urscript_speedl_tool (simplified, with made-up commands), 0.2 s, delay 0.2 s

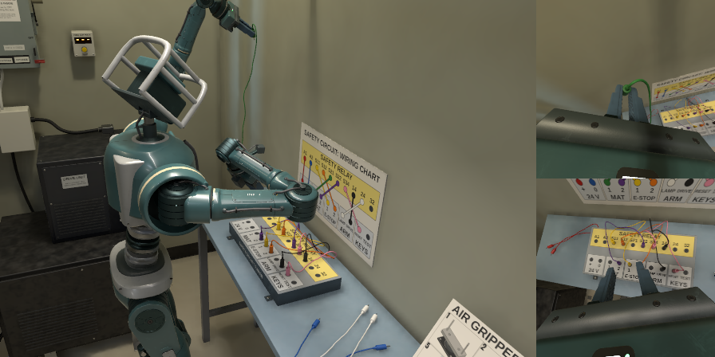R -13 633 1287, 43 81 40, 69 0 -73, 36. L -58 174 1674, 76 56 32, 8 41 -91, 12. Base. Camera 1774, 1 42 91, 100 -3 0

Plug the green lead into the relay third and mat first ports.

right: speedl(in_tool([0.000, 0.000, 0.000, 0.00, 0.00, 0.00]), a=5)
right: rq_move(170)
left: speedl(in_tool([0.030, 0.073, -0.012, -0.09, 0.02, -0.08]), a=5)
left: rq_move(255)
set_base([0.000, 0.000, 0.00])
